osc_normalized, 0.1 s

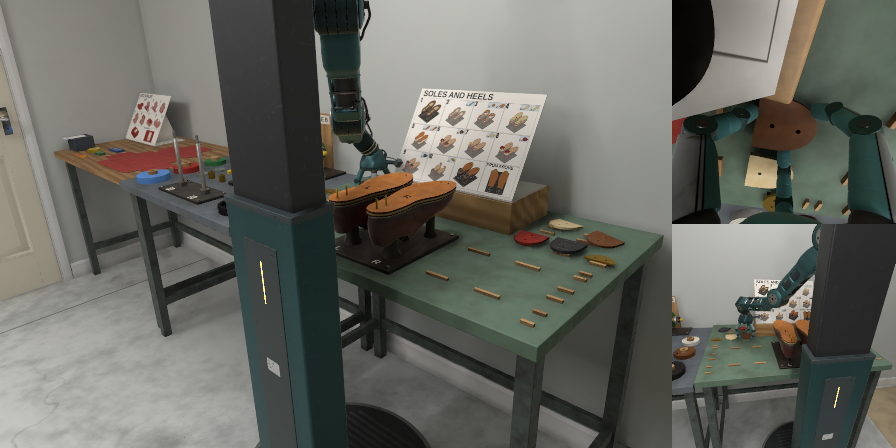R 493 305 22, 0 0 -100, -97 26 0, 70, tips 0 -42 153, 38 22 153, -37 22 153. Base. Camera -705 -832 553, 62 70 -35, 73 -68 -6

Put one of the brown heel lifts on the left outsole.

[0.003, 0.020, 0.072, 0.000, 0.000, 0.000, 0.25, 0.000, 0.000, 0.000, 0.000, 0.000, 0.000, 0.000, 0.000, 0.000, 0.000, 0.000, 0.000]
